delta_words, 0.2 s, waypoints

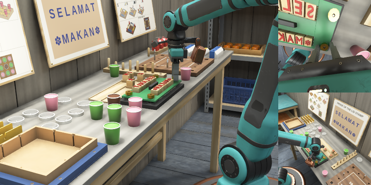R 141 406 1437, 0 100 0, -3 0 100, 33. Camera 455, 0 31 95, 100 1 0

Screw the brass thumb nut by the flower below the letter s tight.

R right 0 ccw 33
